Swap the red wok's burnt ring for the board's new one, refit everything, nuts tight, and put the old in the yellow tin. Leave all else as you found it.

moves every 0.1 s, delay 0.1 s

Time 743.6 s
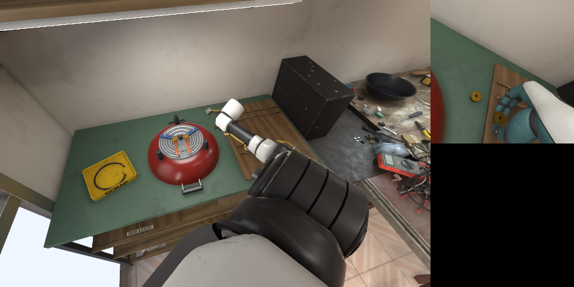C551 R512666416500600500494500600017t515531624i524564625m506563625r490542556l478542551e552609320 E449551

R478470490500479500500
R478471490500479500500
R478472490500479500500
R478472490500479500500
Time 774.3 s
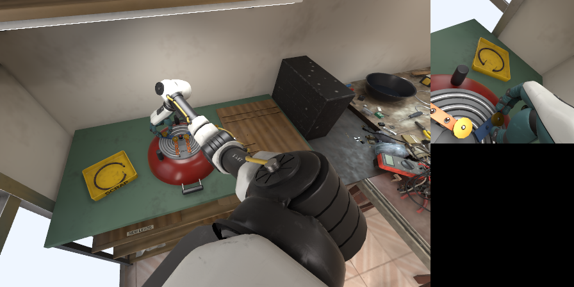C551 R442651385500600501409501459028t515526624i524568626m507568625r490540566l479540559e499600329 E449551

R501498497500492500500
hold
hold
Rt500502500i500498500m500499500
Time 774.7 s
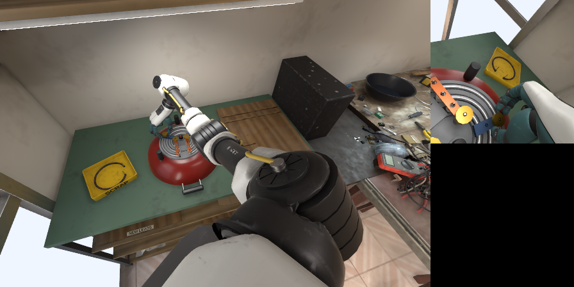C551 R442651385500600500414500449028t515526624i524568626m507568625r490540566l479539560e498598330 E449551

Rt500505500i500494500m500495500
Rt500505500i500494500
R500498499500501500500t500505500i500494500m500495500
Rt500499500m500495500
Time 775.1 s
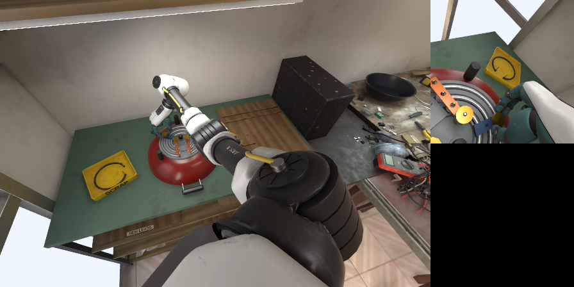C551 R442651385500600500414500449020t515529625i524563626m507564625r490540566l479539560e497598330 E449551

R501498498500502500500t500504499i499497499m500499499
R501498498501503500500t501510497i499495498m499497498r500500498l501501498
R501498499501508500500t501516495i499494497m499495497r500500497
R500498499500515500500i499493498r500500497l501500497
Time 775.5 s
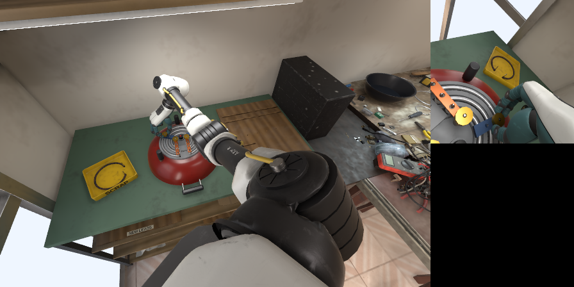C551 R442651385500600501412500452017t515530624i524562626m506563625r490540565l479539559e500600329 E449551

R500498498500528500500i498492498m500494498r500500497l500500497
R500498498500540500500r500500497
R500498498501548500500r500500497l500500498
R500498498500552500500r500500497l501501498
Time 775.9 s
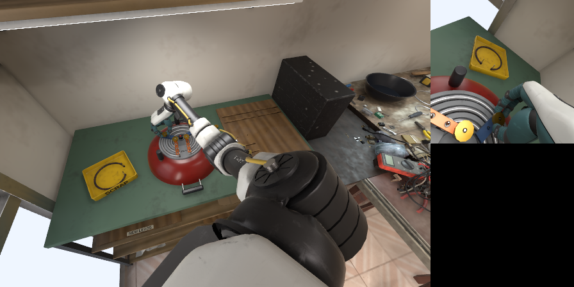C551 R442651385501600500400501493016t514531624i524562626m506563625r490540561l479540555e510612322 E449551

R500498498500554501500
R500498499500555501500r500501497l500501498
R500498499500556500500
R500498499500556499500
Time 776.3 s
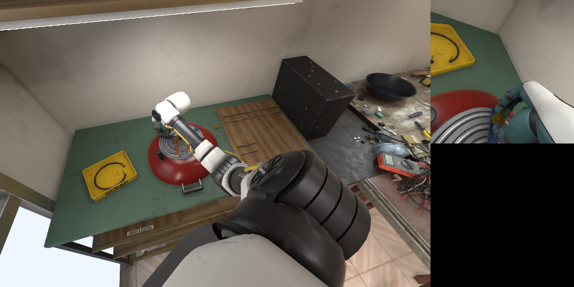C551 R442651385500600499423500564016t514531624i524562626m506563625r490541558l479541553e508621308 E449551

R500498499500556499500t503513496r499501499l500501498
R500498499500556499500
R500498499500557499500
R500498499500556499500m500495498r500501499
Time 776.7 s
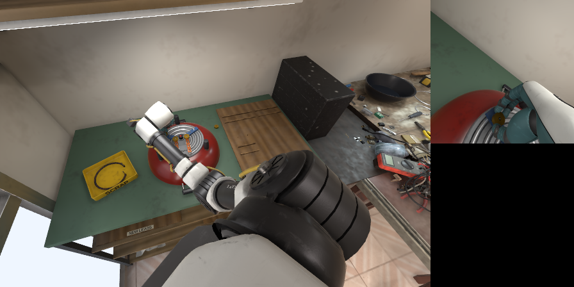C551 R442651385499600499490501599016t515531624i524562626m506562625r490542557l478542551e494620301 E449551

R500498499500557499500
R500498499500557499500
R501497499500551499500
R501497498500542499500
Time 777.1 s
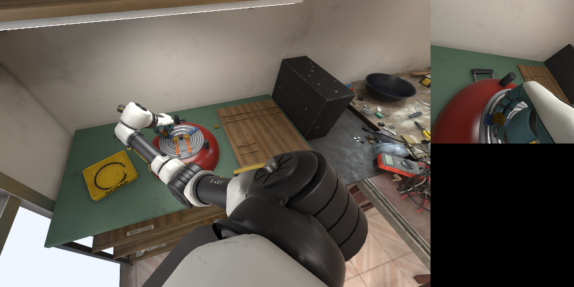C551 R442651385500600499563501577016t515531624i524562626m506562625r490542556l478542551e478607306 E449551

R501497498500528499500
R501497498500513500500
hold
hold
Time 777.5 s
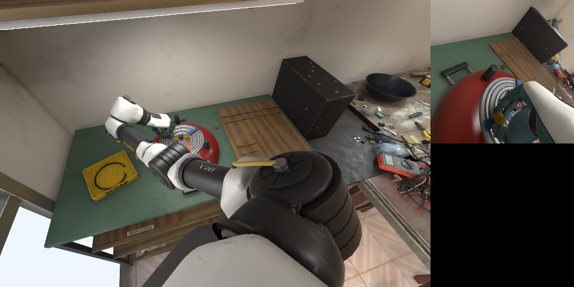C551 R442651385500600500585500553016t515531624i524562626m506562625r490542556l478542551e473600310 E449551

R501497498500496500500t501509498i499494498m500497499
R501496499500490500500t500503500i500498500m500499500
R501495499500477500500t500499500i500501500m500501500
R500495499500464500500t499497500i500503500m500504500
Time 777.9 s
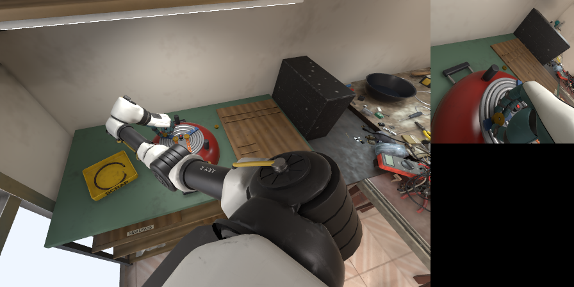C551 R442651385500600499580500560018t516530625i524562626m506563625r490542556l478542551e476604307 E449551

R500496498500455500500t499496499i500505499m500504499
R501497498500449500500i500504500m500503500
R501497498500444500500t500499500i500504500r500499502l500499502
R500496499501443500500m500501501r500499504l500499503
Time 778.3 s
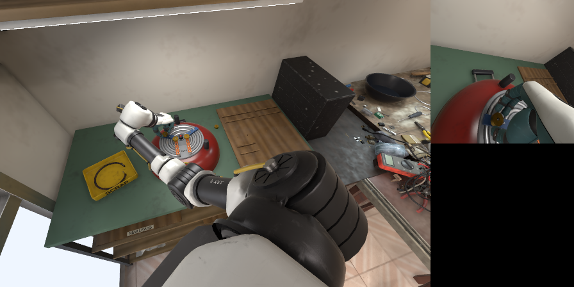C551 R442650385500600499527501596026t515526624i524567626m506567625r490542556l478542551e489618302 E449551

R500496499501443500500r500497505l501498506
R500497499500442501500t500499500m500501500r500499506l500499504
R500499498500442501500l500500502
R500499498500443500500r500501503l500500502
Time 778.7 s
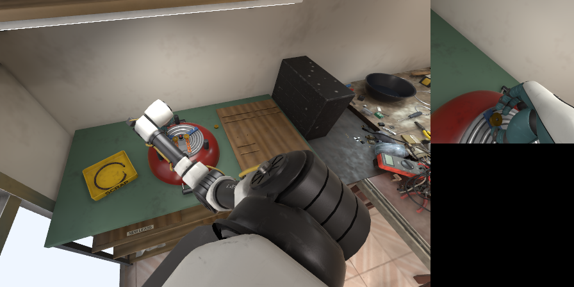C551 R442649385501600500450500586028t515526624i524569626m506568625r490540563l478540556e505622307 E449551

R500500498500443500500r500500502
R499500499499444500500r500500502
R500500499499445500500l500500501
R500500499499447501500
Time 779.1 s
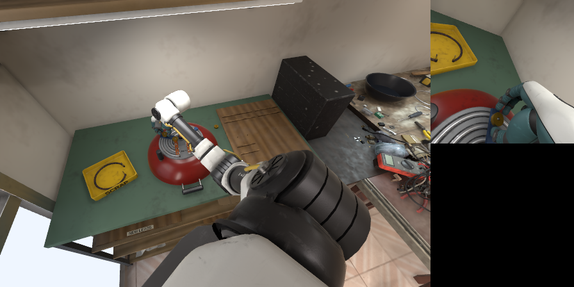C551 R441650385501600501403501525028t515525624i524569626m506568625r490540565l478540558e511615319 E449551

R500500499499448501500l501500501
R500499499499454500500
R500498499499464500500
R500498497499480500500
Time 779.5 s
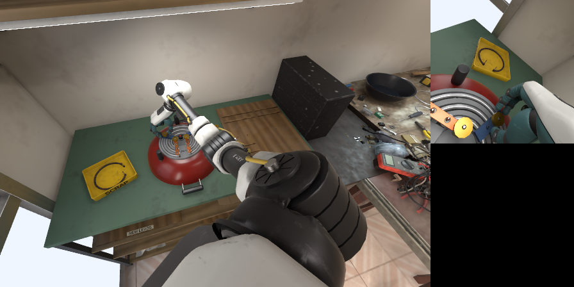C551 R442651385500600501409501459028t515525624i524569626m506568625r490540566l479540559e499600329 E449551

hold
hold
R501498499501500500500
hold
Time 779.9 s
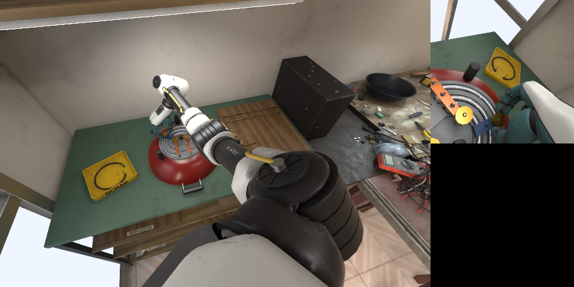C551 R442651385500600500414500449028t515525624i524569626m506568625r490540566l479540559e498598330 E449551

Ri500498499l500499501
R500498498t500504500i500494499m500496500
Ri500495500
R501498498500501500500t500504500m500496500
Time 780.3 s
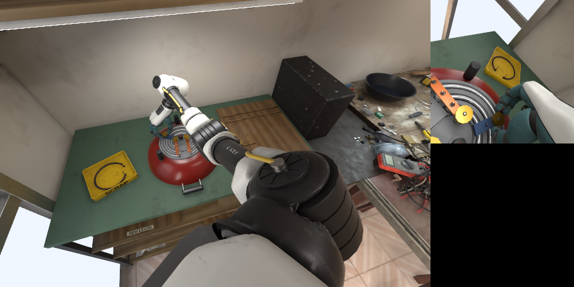C551 R442651385500600501414500449024t515527624i524565625m506566625r490540566l479539560e498598330 E449551

Rt500504500i500496500m500496500
R501498498500501500500t500504500m500496500
R500498498500502500500t500502499i499498499m500499499
R501498498500506500500t501508498i499497499m500498499r500500498l500501498
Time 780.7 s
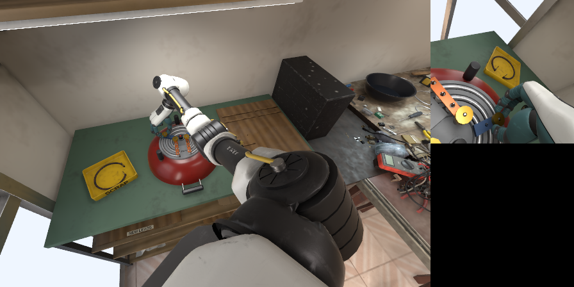C551 R442651385500600500413500450018t515529625i525562626m506563626r490540566l479539560e498599330 E449551

R501498498500511500500t502513496i498494498m500495497r500500497l501500497
R501498499500522500500t502513496r500500497l501500497
R500498499500536500500t502513497i499492498m500493498r500500497l501501497
R500498498501546500500m500494498r500500497l501500497
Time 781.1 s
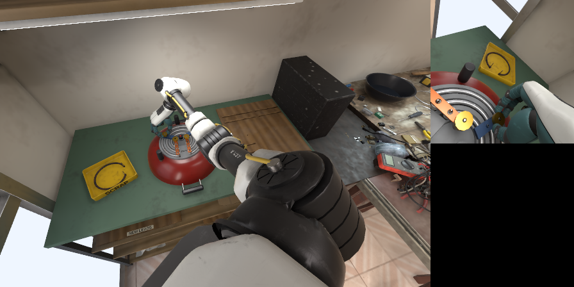C551 R442651385501600500404500471016t515531624i524563625m506563624r490540563l479539557e506607325 E449551

R500498498501551500500r500500497l500500498
R500498498500553500500r500500497l500500498
R499498499500555501500
R500499499500556500500r500501497l500501498
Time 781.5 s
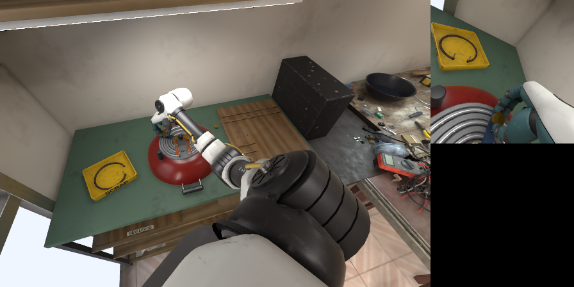C551 R442651385501600500409501540016t514531624i525562625m506563625r490540559l479540554e511619313 E449551

R500498499501556500500
R500498499500556499500
R500498499500556499500r499501499l500501499
R500498499500556499500
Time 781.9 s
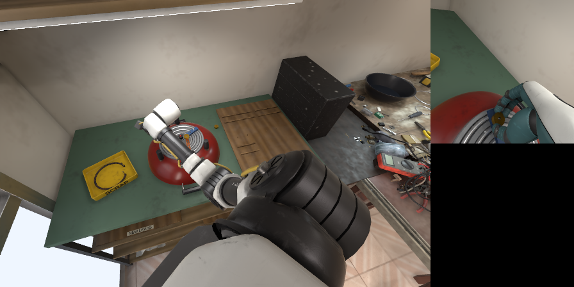C551 R442651385500600499463501593016t515531624i525562625m506562625r490541557l479540552e499622302 E449551

R501498499501557499500
R501498499501556499500t503513496r500502499
R501498499500557499500
R501498499500554499500
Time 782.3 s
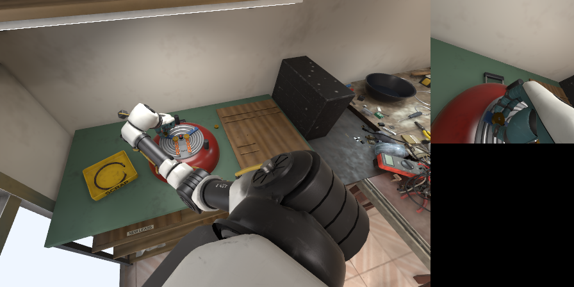C551 R442651385500600499540501592016t515531624i525562625m506562625r490543556l478541551e483613304 E449551

R501498499501545499500
R501498499501534500500
R501498498500519500500
hold
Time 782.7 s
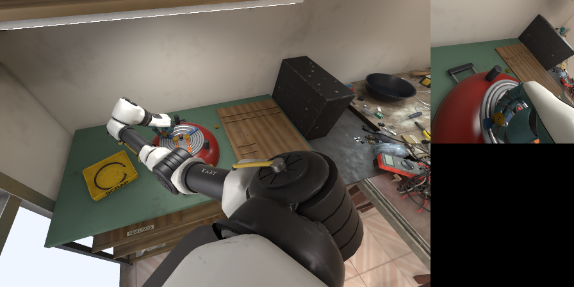C551 R442651385500600500584500555016t515531624i525562625m506562625r490543556l478541551e473600310 E449551

R501498498500501500500
hold
Rt501512496i498494498m500496498
R501497499500497500500t500505498i499497499m500498499
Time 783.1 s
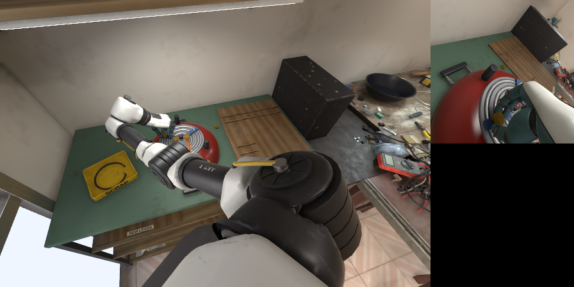C551 R442651385500600500585500552016t516531624i525562625m506562625r490543556l478541551e473599310 E449551

R501497499500493500500t500499500i500501500m500501500
R501496499500481500500t500498500i500502500m500503500
R500495498500467500500t500496500i500505500m500505500
R500496498500458500500m500504500
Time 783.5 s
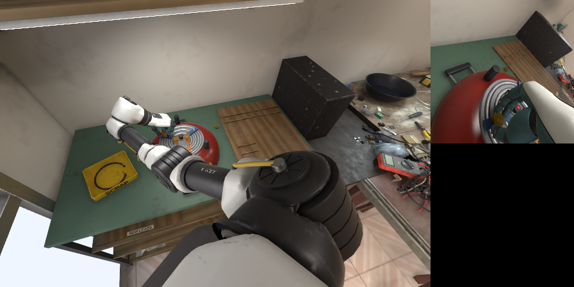C551 R442650385500600499574500567021t516528624i524564625m506564625r490543556l478541551e478607306 E449551

R501497498500451500500i500504500r500499501l500499501
R500497499500446501500r500499502l501498503
R500496499501442501500t499500500m500501500r500498506l501498505
R500496499501442500500r500499504
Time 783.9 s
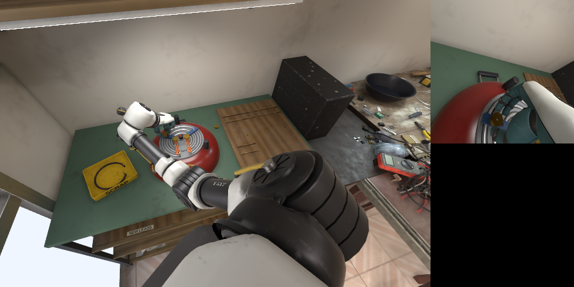C551 R442650385500600499514501599027t516525624i524568625m506567625r490542558l479540553e492620301 E449551

R500497498500443500500i499500500r500497504
R500498498500443500500r500498503l500500502
R500499499500442501500r500499503
R500500499500442501500l500500502
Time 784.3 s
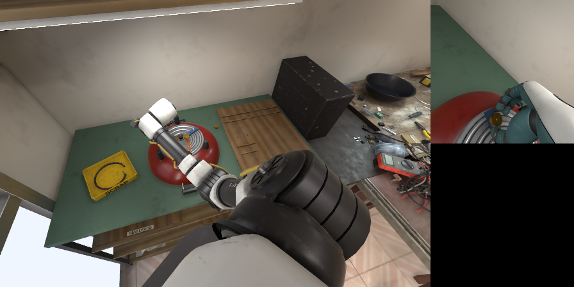C551 R442649385501600500438500579028t515525624i523568625m506568625r490539563l479539557e507621308 E449551

R500500499499443501500r500501502
R499500499499445500500l500500502
R499499499499446500500
R500499498499448500500
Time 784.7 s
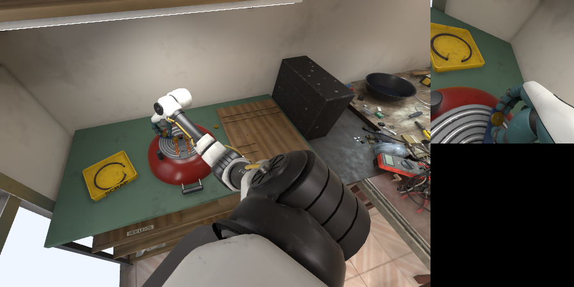C551 R441650385501600501401501512028t515525624i523568625m506568625r490540566l478539559e509612322 E449551

R500499498499453501500
R500499499499461501500
R500499498500475501500
R500498497500489500500
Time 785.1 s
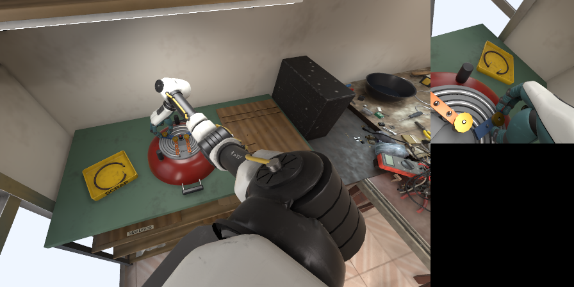C551 R442651385500600500412500453028t515525624i523568625m506568625r490540566l478539560e498599330 E449551

hold
hold
hold
Rt500504500i500495500m500496500
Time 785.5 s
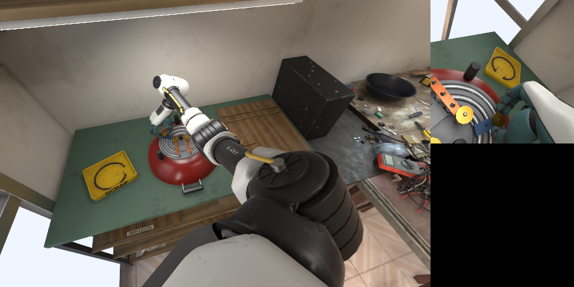C551 R442651385500600500414500449028t515525624i523568625m506568625r490540566l478539560e497598330 E449551

hold
Rt500504500i500495500m500496500
R501498498500501500500t500504500i500495500m500496500
R501498498500502500500t500499500i500498500m500496501
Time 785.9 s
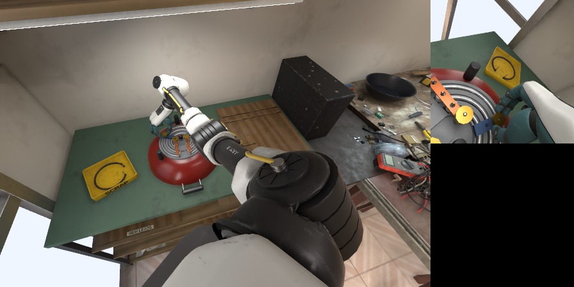C551 R442651385500600500414500449020t515529624i524564626m506564625r490540566l478539560e498598330 E449551

R501498499501503500500t500504499i500497499m500499500
R501498499501508500500t502515495i499493497m500495497r500500498l501500498
R501498499500515500500t503524492i498488496m500491495r500500497
R501498498500528500500t503526490i498486495m500489494r500500497l501501497
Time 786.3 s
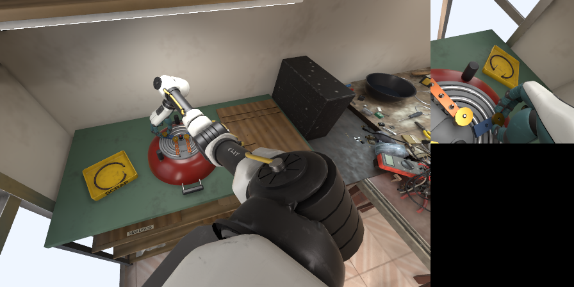C551 R442651385500600501410500456016t515531624i524562625m506562625r490540565l479539559e501602328 E449551

R500498498500540500500t503525491m500489495r500500497
R500498498500548500500i497486495r500500497l501500498
R500498498500551500500t504524491r500500497l500500498
R500498498501553500500r500500497l500500498
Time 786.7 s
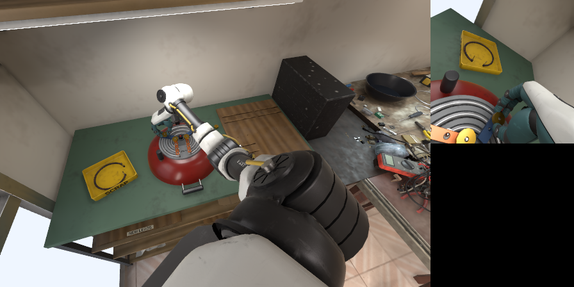C551 R442651385501600500401501512015t514532624i525562625m507562625r490540561l479540556e511615319 E449551

R499498498501555500500
R500498498500557500500r500501497l500501498
R500498499500557500500
R500498499500557500500
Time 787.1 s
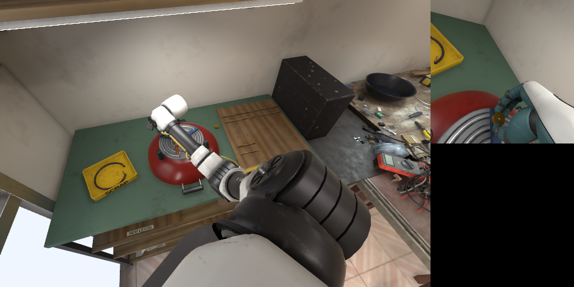C551 R442651385500600500437500577015t515532624i524562625m507562625r490541558l479540553e505622305 E449551

R500498499500556499500t504524491r499501499l500501498
R500498499500556499500
R500498499500556499500
R500498499501556499500m499489495r500502499
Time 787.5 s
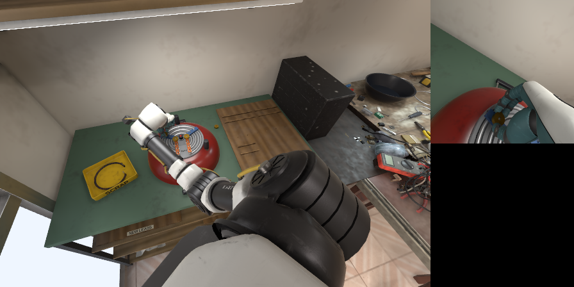C551 R442651385500600499510501600015t515532624i524562625m507562624r490542556l478542551e489618301 E449551

R500498499500556499500
R501497499500551499500
R501497499500542500500
R501497499501528500500
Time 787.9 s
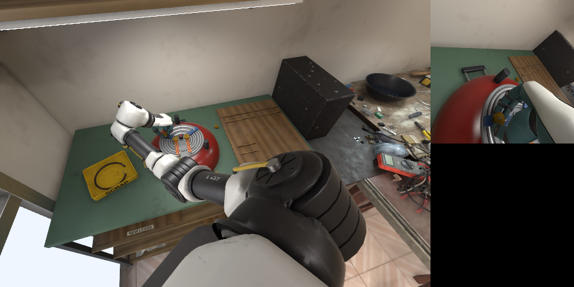C551 R442651385500600499574500567015t515532624i524562625m506562624r490543556l478542551e475603308 E449551

R502497498501513500500
hold
hold
R501496499500496500500t502518494i498490497m500492497
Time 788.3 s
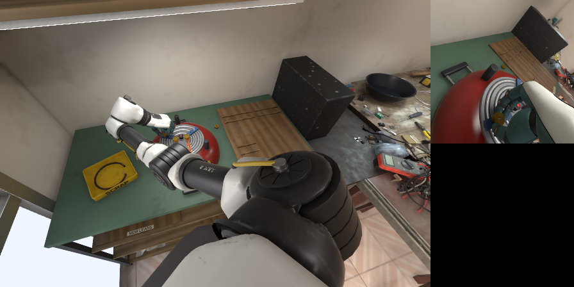C551 R442651385500600500585500553015t515531624i524562625m506561624r490543556l478542551e473600310 E449551

R501496499500490500500t501505499i499497499m500498499
R501495499500477500500t500499500i500501500m500501500
R500495499500464500500t499497500i500503500m500504500
R500495499500455500500t499496500i500505500m500505500
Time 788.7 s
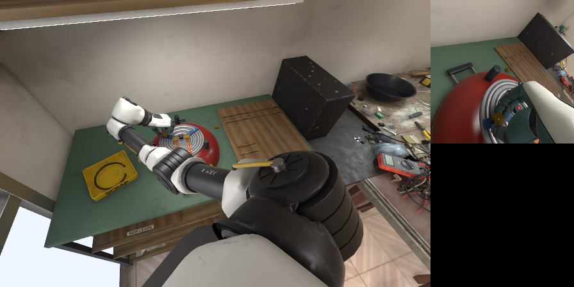C551 R442650385500600499572500570019t516529624i524563625m506563625r490543556l478542551e479608305 E449551

R501496498500450500500
R501497498500448500500r500499502l500499501
R500497498500447500500m500501500r500498504l500499504
R500497499501447500500m500501500r500497505l500499503
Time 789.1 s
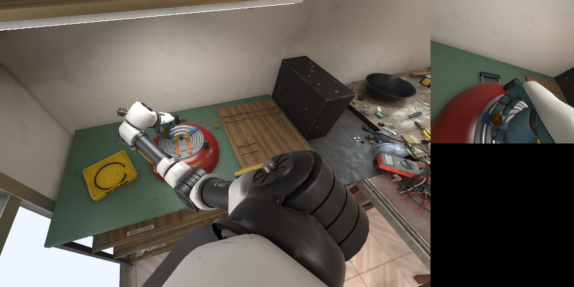C551 R442649385500600499510501599026t516526624i524568625m506567625r490542557l478541551e493620301 E449551

R500498499501446500500r500499506l501499505
R500499498500446500500
R500499498499447500500r500500504l500500503
R500500498499447501500l500500502
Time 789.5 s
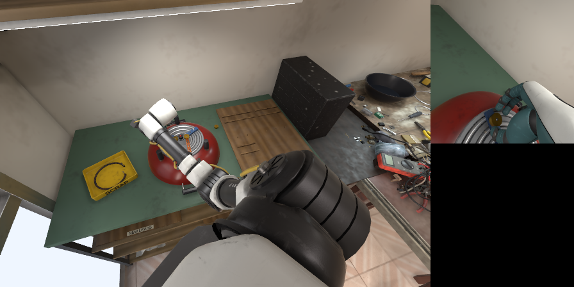C551 R442649385501600500440500580027t515526624i524568625m506568625r490541563l479540557e507621308 E449551

R500501499499447501500
R500501499499447501500r500500501
R500500499499447500500l501500501
R500500499499452500500
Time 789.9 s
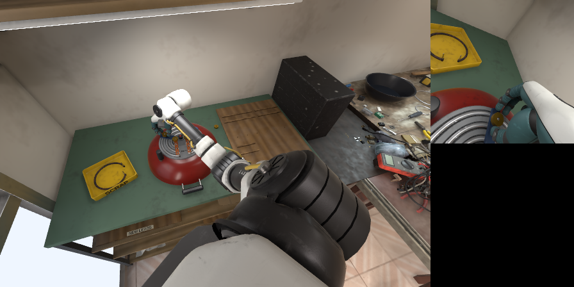C551 R442650385501600501402501518027t515526624i524568625m506568625r490540566l478540559e510613321 E449551

R500499498499460501500l500499501
R500499498500474501500
R500498498500488501500
hold
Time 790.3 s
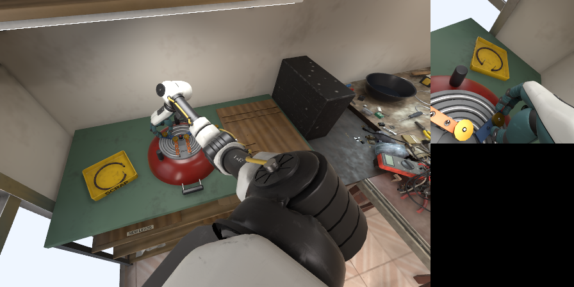C551 R442651385500600501405500470027t515526624i524568625m506568625r490540566l478539560e504605327 E449551

hold
hold
Rt500505500i500495500m500496500
hold
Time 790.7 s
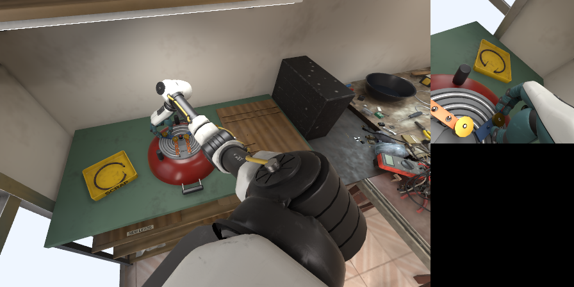C551 R442651385499600500405500469025t516527624i524567626m506567625r490540566l478539560e504605327 E449551

Rt499505500i500494500m500496500
R500498498500501499500t499499500i500495500m500496501
R500498498500502499500i500499500m500496501
R500498498500503500500t500508498i499496499m500499499
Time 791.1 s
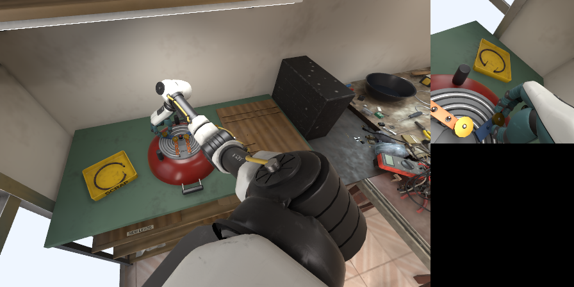C551 R442651385500600500404500471020t515527625i524562626m506562626r490540566l478539560e504605327 E449551

R501499499500508500500t502520494i498492497m500495496r500500497l501501498
R501498499500515500500t503528490i498488496m500491495
R500498499501528500500t503528490i498487495m500489495r500500497l501501497
R500498499501541500500t503523492i498488496m500490496r500500497
